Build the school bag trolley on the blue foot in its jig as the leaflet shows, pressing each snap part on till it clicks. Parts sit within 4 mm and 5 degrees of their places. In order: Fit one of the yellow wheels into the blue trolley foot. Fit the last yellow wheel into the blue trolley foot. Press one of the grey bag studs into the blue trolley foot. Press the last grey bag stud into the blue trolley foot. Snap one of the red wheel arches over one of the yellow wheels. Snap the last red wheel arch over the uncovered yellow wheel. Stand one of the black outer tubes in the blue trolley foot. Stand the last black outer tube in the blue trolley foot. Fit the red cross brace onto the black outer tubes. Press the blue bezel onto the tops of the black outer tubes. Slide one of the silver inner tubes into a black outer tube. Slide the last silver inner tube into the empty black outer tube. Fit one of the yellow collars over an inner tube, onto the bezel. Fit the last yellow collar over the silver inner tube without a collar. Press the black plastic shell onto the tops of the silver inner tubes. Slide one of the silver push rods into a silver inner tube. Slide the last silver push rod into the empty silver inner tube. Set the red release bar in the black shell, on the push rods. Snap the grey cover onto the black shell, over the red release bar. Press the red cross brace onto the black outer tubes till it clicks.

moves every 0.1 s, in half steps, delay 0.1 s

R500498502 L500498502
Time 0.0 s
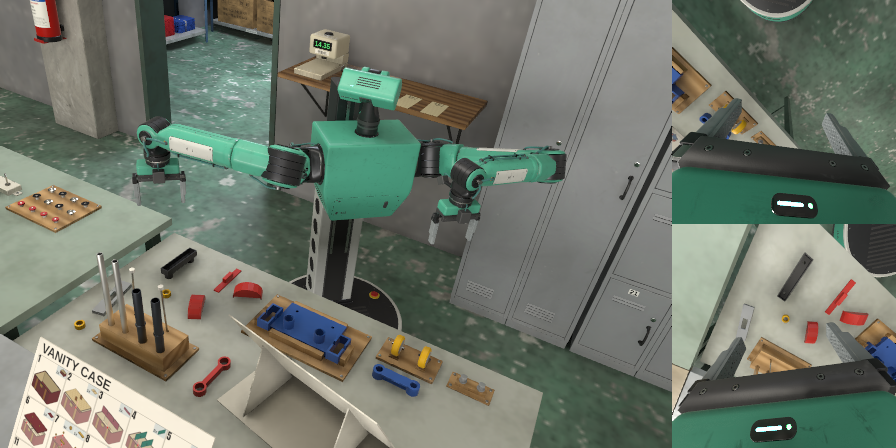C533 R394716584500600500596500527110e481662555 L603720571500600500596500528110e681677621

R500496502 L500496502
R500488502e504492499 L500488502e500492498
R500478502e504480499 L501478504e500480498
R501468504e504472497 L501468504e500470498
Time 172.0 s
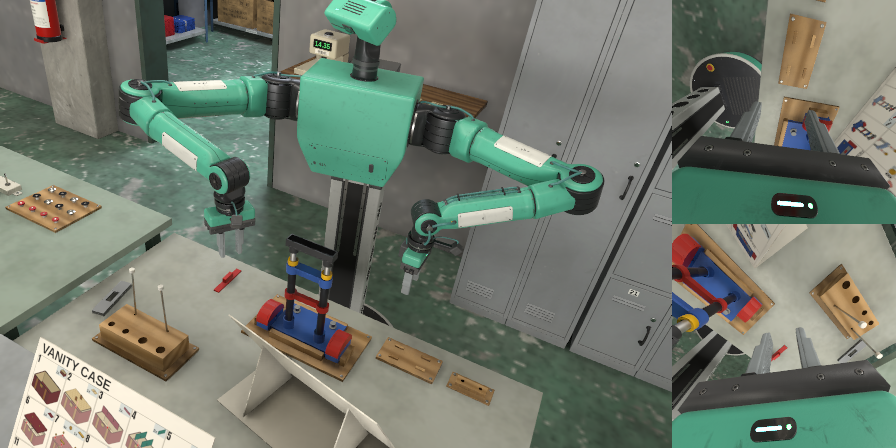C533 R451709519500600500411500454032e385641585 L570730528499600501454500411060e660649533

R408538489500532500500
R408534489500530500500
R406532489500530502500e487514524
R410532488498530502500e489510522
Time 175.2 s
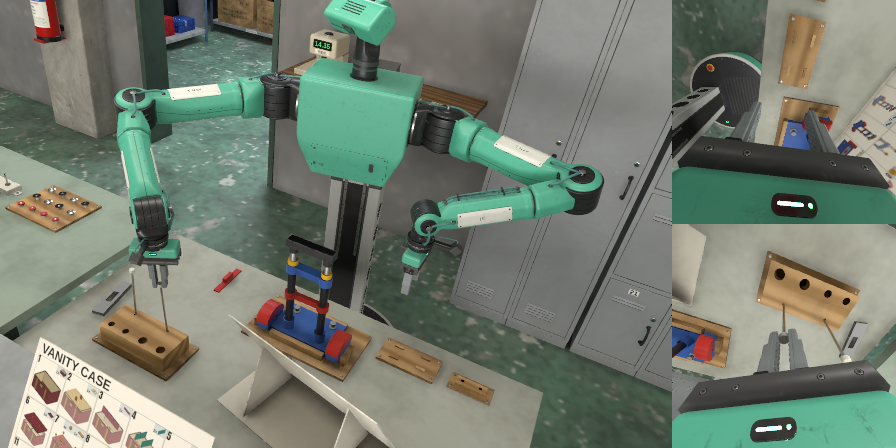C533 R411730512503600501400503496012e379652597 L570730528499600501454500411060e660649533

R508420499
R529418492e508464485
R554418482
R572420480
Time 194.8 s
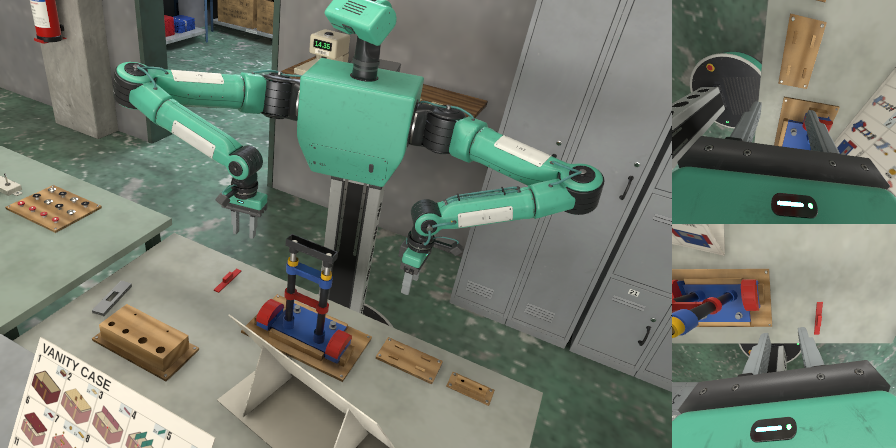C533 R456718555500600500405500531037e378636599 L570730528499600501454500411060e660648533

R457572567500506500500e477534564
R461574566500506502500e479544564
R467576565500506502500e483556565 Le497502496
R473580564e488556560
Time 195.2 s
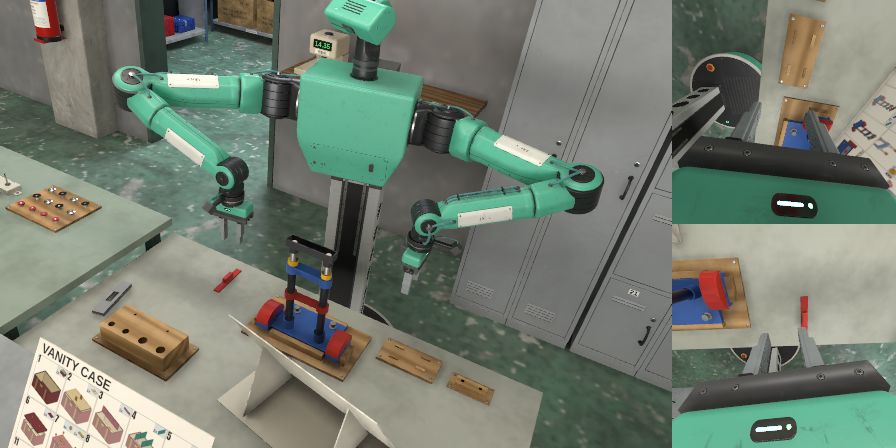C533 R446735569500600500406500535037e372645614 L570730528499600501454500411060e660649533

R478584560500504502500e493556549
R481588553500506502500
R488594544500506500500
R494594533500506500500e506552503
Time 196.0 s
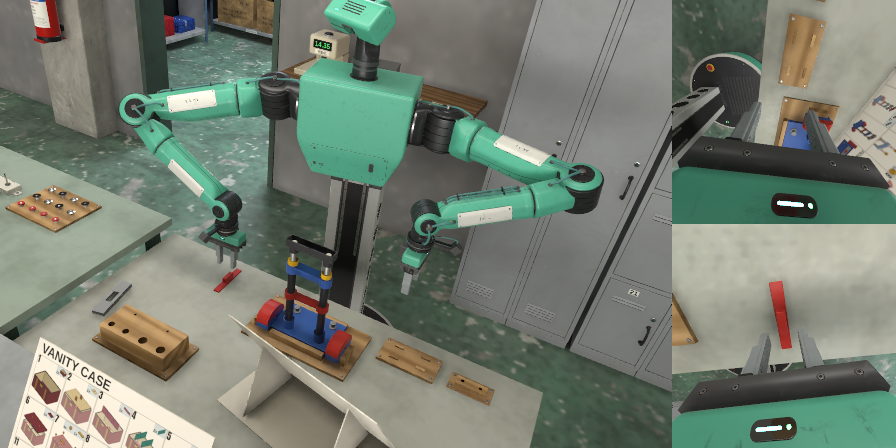C533 R440772587500600501409500541037e372667625 L570730528499600501454500411060e660648533

hold
hold
hold
hold
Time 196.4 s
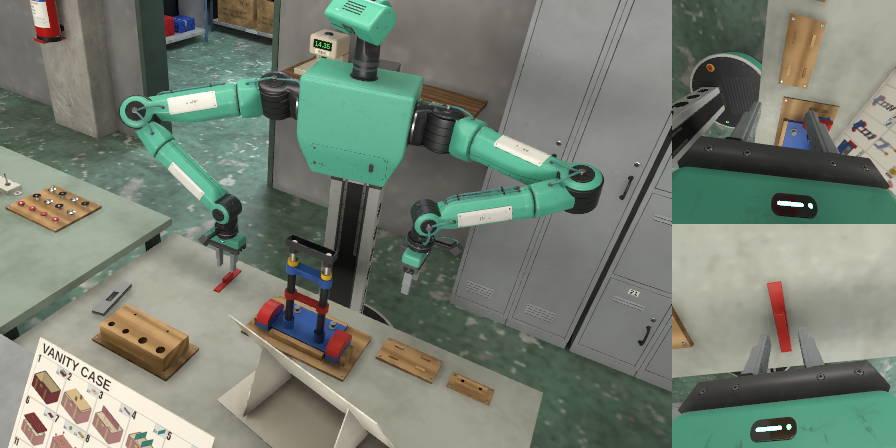C533 R440773587500600501409500541037e372667625 L570730528499600501454500411060e660648533

R502498500
hold
R502498500
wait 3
R502524502498504500500
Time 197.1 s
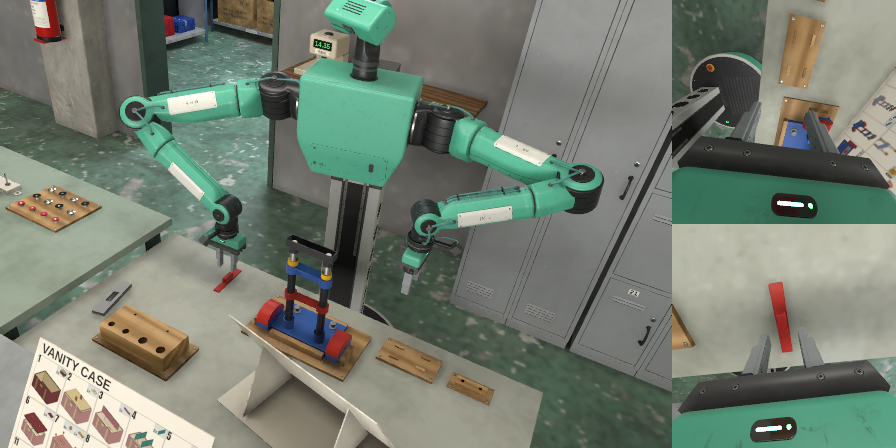C533 R440773586500600501409500541037e372667624 L570730528499600501454500411060e660648533

R506550501498506500500
R504550501
R502538500
R500518502
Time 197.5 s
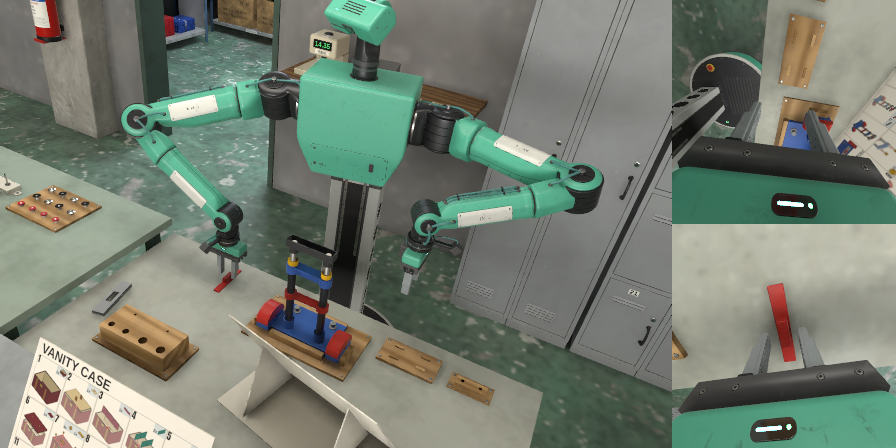C533 R441781586500600500410500543037e374672621 L570730528499600501454500411060e660648533

hold
hold
R500498500500500500463
hold
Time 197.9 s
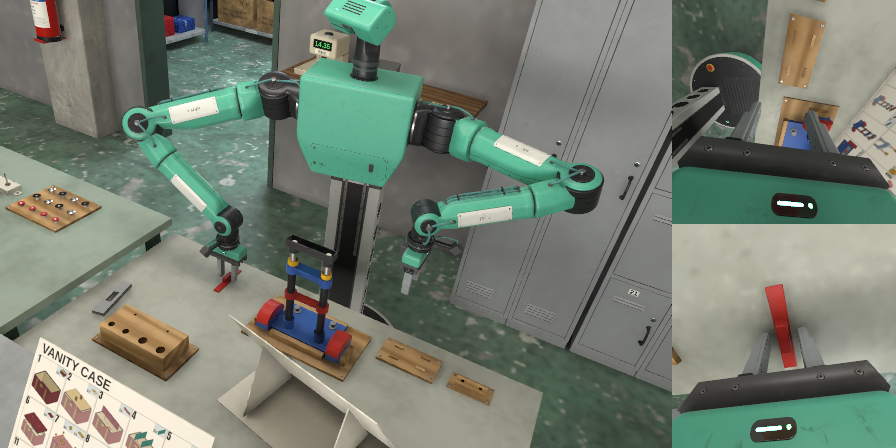C533 R441784586500600500410500543037e374674621 L570730528499600501454500411060e660648533

hold
hold
hold
hold
R501466496500492500500e494478499
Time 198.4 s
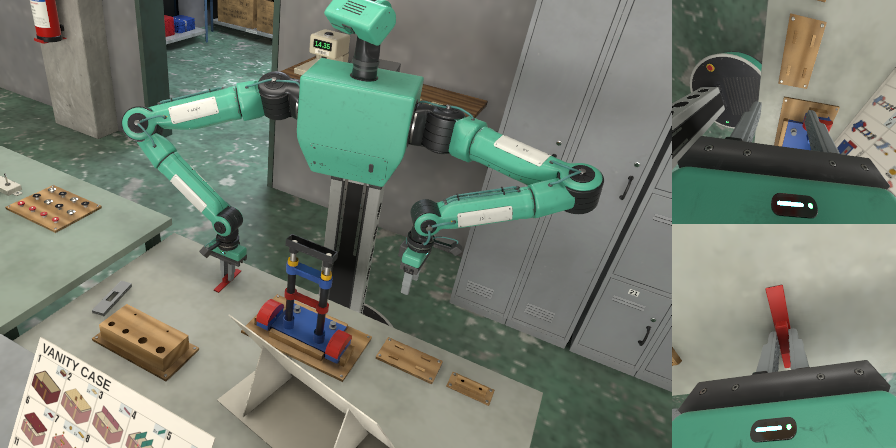C533 R441784586500600500410500543014e374674621 L570730528499600501454500411060e660648533

R500432488500482500500e487458508
R500416474500476500500e488452504
R500412460500472500500e495456493
R502414445500470500500e499460480
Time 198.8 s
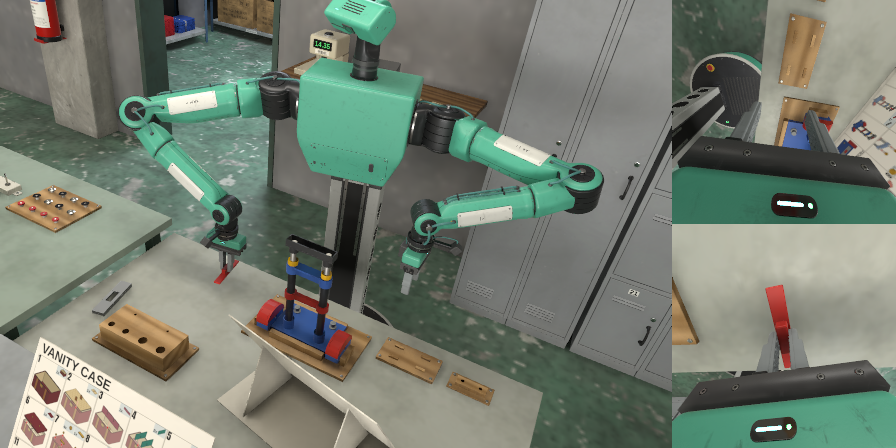C533 R441769582500600499405500530014e373667622 L570730528499600501454500411060e660648533

R506418439500470500500e500460472
R511422434500470500500e504462459
R517424433500470500500
R521424432500470500500
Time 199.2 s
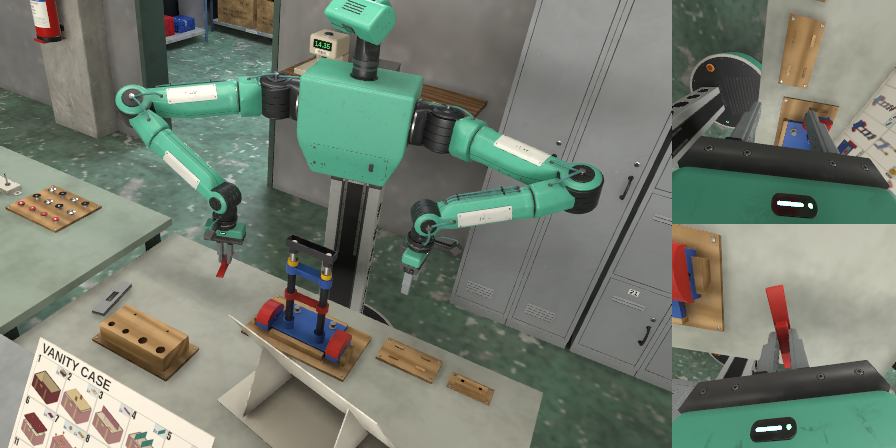C533 R442754570500600499401500510014e372658616 L570730528499600501454500411060e660648533

R525424434500470500500
R530424437500470500500
R534424441500470500500e520462439
R539426444500470500500e524458440 Le498504500
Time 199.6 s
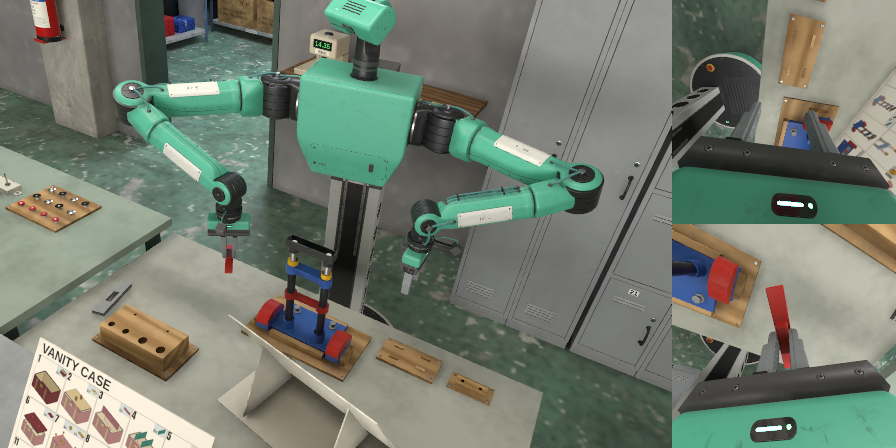C533 R448735553500600499401500484014e375651605 L570730528499600501454500411060e660648533

R543424446500470500500e528462440
R549424449500470500500e532466439
R554424454500470498500e532462443
R557426458500470498500e538460442
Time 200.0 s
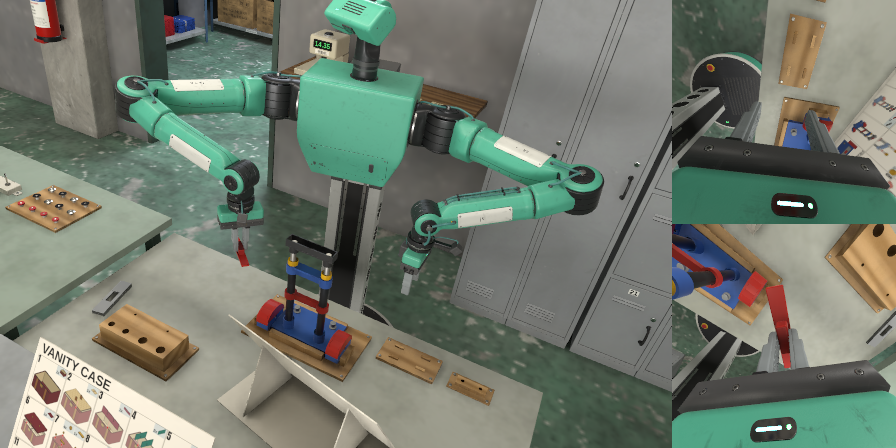C533 R458719541500600500408500462014e381642592 L570730528499600501454500411060e660649533

R562426463500470500500
R566428469500470500500
R573430474500470500500
R576436479498470500500
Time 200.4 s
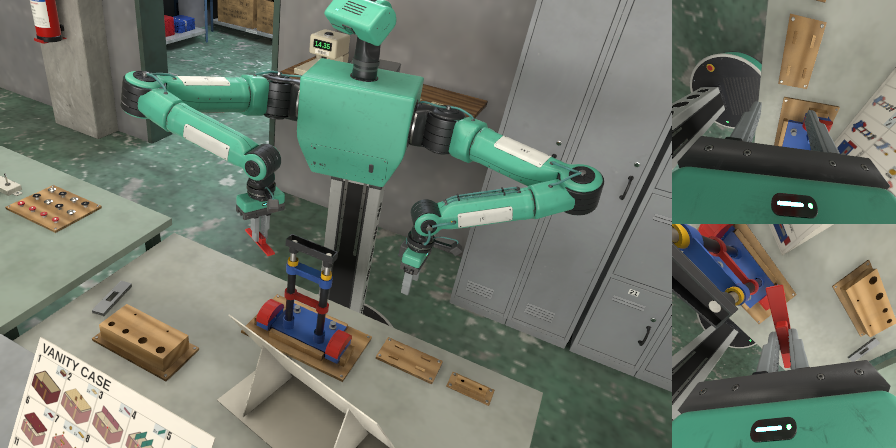C533 R472703533500600500419500442014e390633580 L570730528499600501454500411060e660649533

R581438485498470498500
R584446494500470498500e560468449
R589452502500470500500
R594470509500470500500
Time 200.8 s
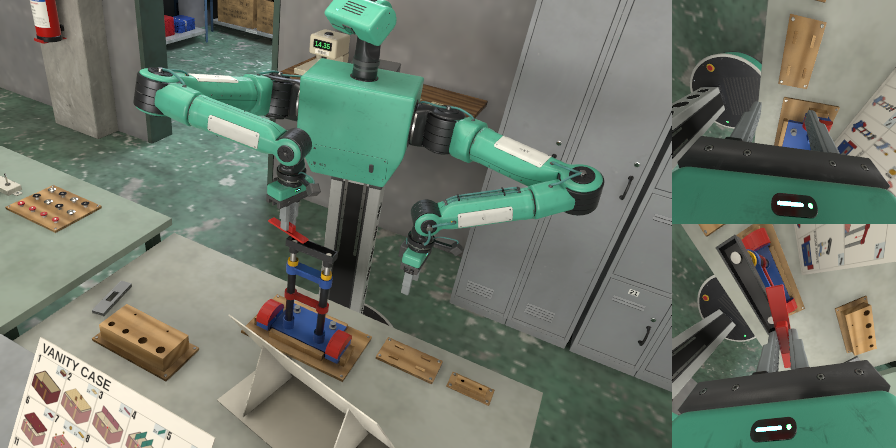C533 R490691530500600499435500424014e403626568 L570730528499600501454500411060e660649533

R591488516500472498500
R567514517500476498500
R538532513500482498500
R514526510500490498500
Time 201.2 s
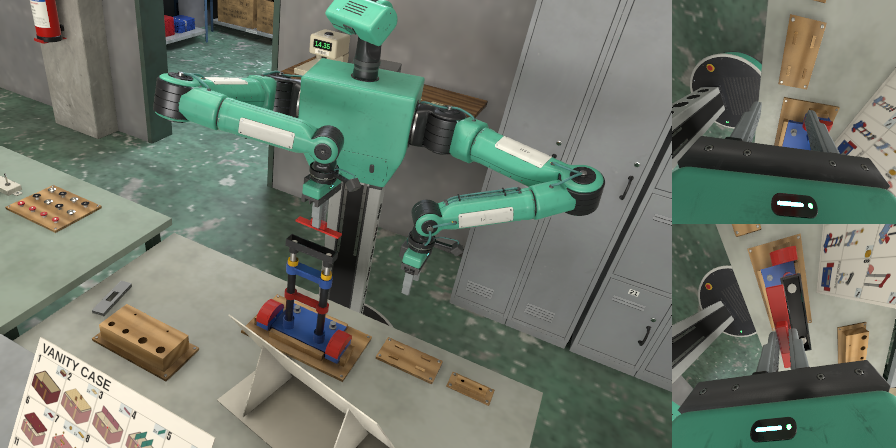C533 R507691532500600500451500413014e417624557 L571730528499600501454500411060e660649533

hold
hold
hold
hold
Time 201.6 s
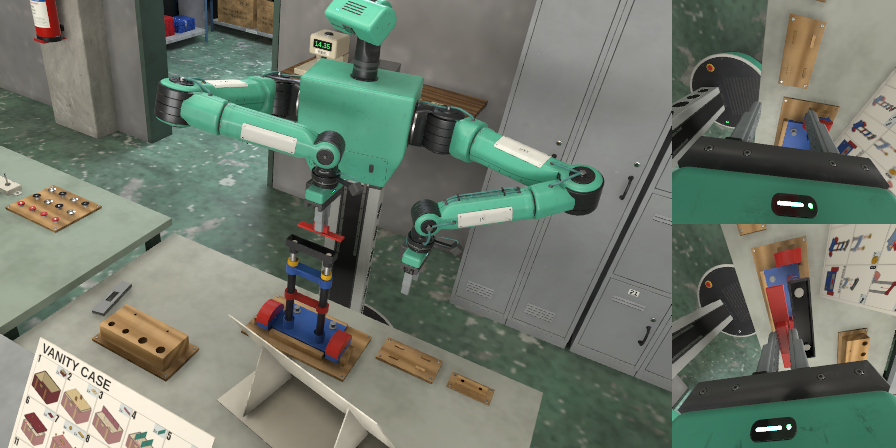C533 R508693533501600499453500412014e418626556 L570730528499600501454500411060e660649533

hold
hold
R496498503
hold
hold
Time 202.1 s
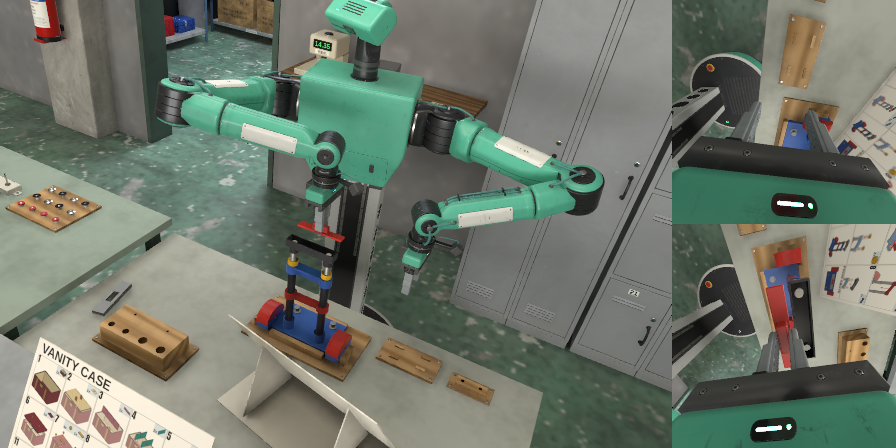C533 R508693533501600500453500412014e418626556 L570730528499600501454500411060e660649533

hold
R486510488
R474522475
R472524474
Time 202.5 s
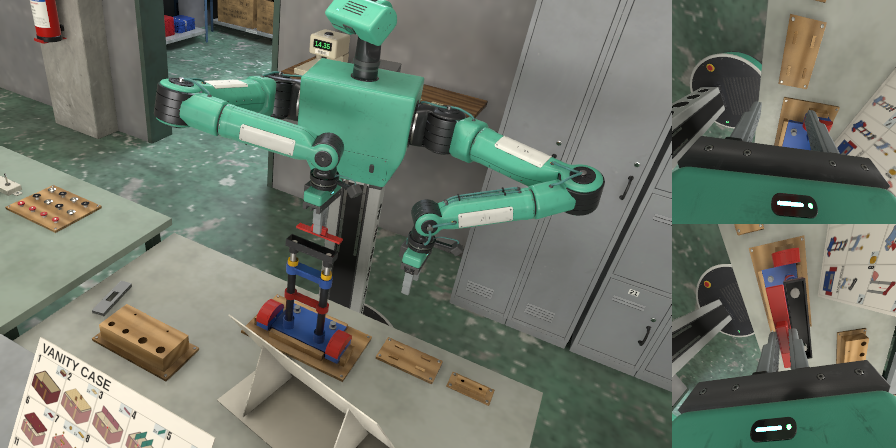C533 R506694531501600500453500412014e417627556 L570730528499600501454500411060e660649533

R479522481
R491520491
R498516498e502504498
R498510502
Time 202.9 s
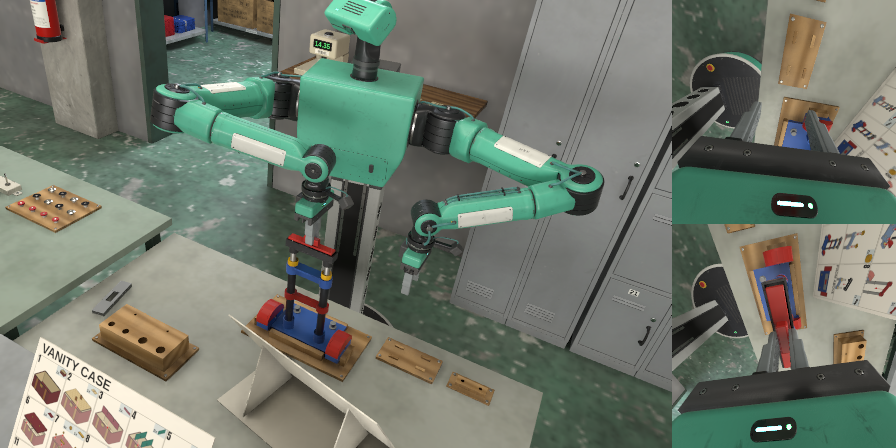C533 R503700527501600500453500412014e415631557 L570730528499600501454500411060e660649533

hold
hold
hold
R500502502
R500506502
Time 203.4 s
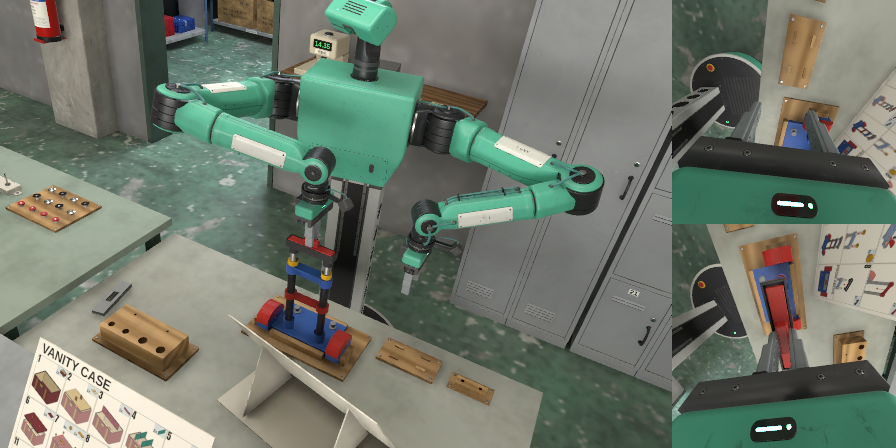C533 R503701527501600500453500412014e415630556 L570730528499600501454500411060e660649533

R499504504
hold
hold
R499502504500500500513
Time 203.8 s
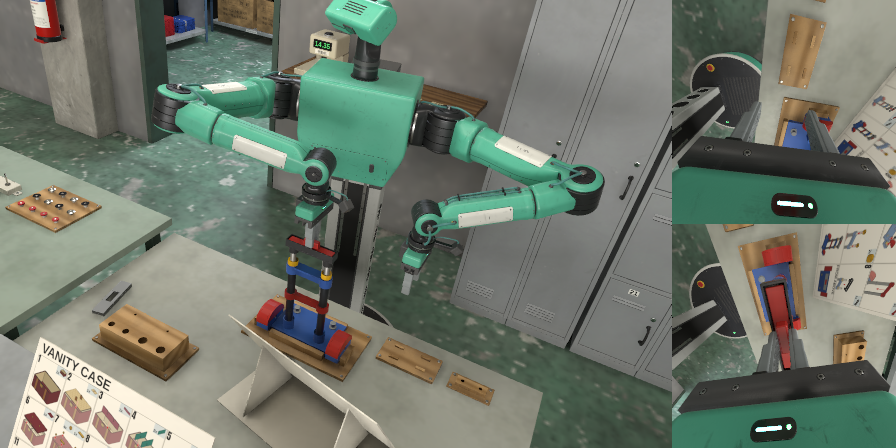C533 R503701527500600499453500412014e415631556 L570730528499600501454500411060e660649533

hold
R498498502
hold
R499492504
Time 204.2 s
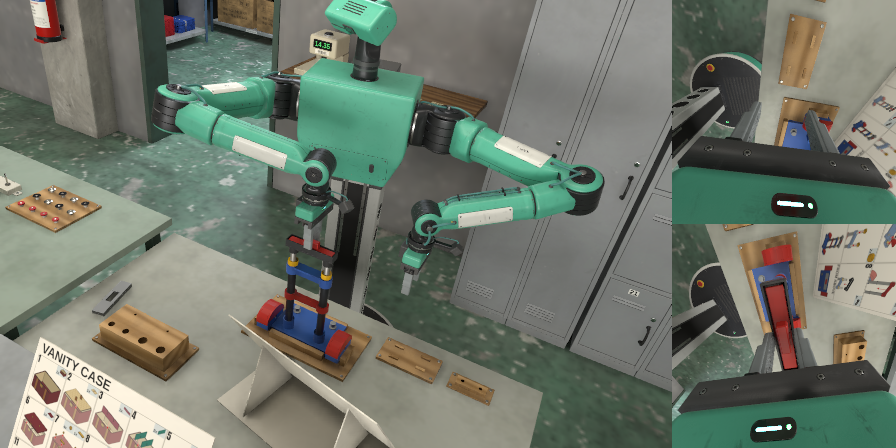C533 R503701527500600500453500412027e415631556 L570730528499600501454500411060e660649533

R489468510500504500500
R476446517500510500533
R446464532500516500500
R421498545500520500500
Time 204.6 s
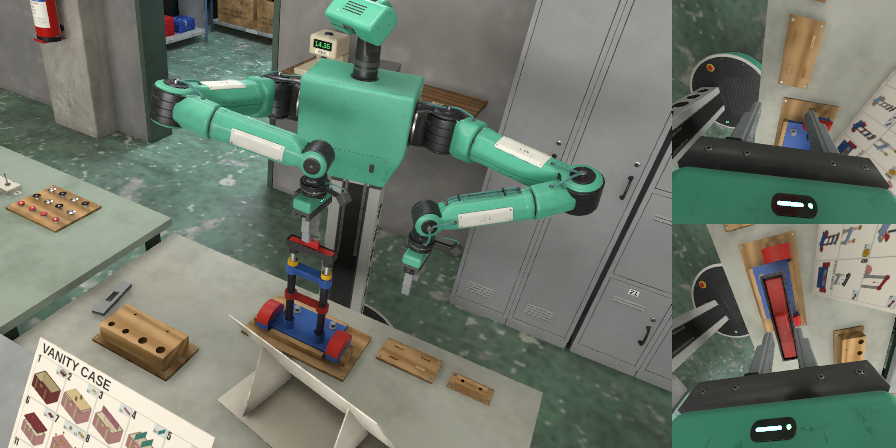C533 R501695528500600500450500413037e413628559 L570730528499600501454500411060e660649533

R409522545500524500500
R409536541500524500500e426518567
R410544539500524500500e431522570
R414546536500524500500e437528571
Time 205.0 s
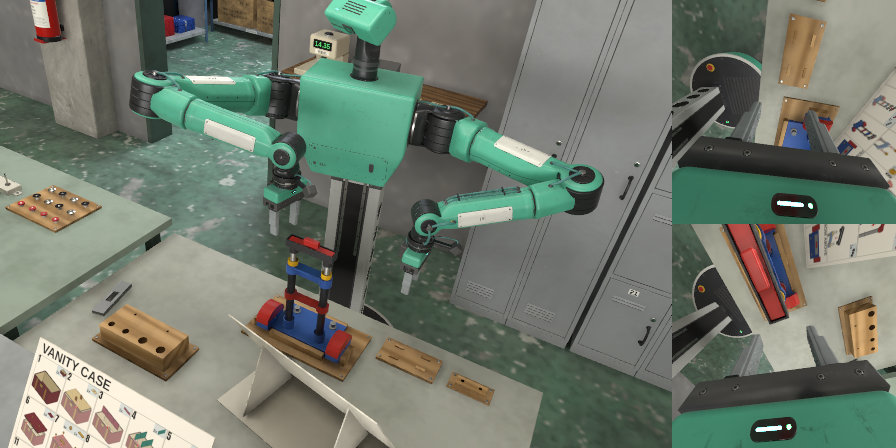C533 R482699537500600499436500423060e397630573 L570730528499600501454500411060e660649533

R416550534500522502500
R413552530500522502500
R413554528500524500500
R415554528500524500500
